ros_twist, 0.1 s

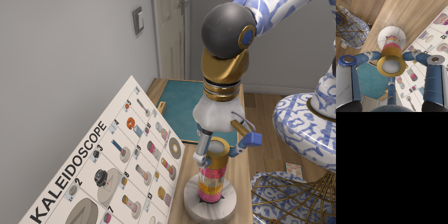R 274 506 1014, 0 0 -100, 88 48 0, 53, tips 0 -36 141, 30 17 137, -29 16 138. Base. Camera 158 806 1364, 49 -63 -61, -81 -58 -5

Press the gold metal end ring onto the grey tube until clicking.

twist: {linear: {x: 0.000, y: 0.000, z: 0.000}, angular: {x: 0.00, y: 0.00, z: 0.00}}
gripper: {position: 0.038}
thumb: {thumb_x: 0.000, thumb_y: 0.000, thumb_z: 0.000}
index: {index_x: 0.000, index_y: 0.000, index_z: 0.000}
middle: {middle_x: 0.000, middle_y: 0.000, middle_z: 0.000}
cmd_vel: {linear: {x: 0.000, y: 0.000}, angular: {z: 0.00}}
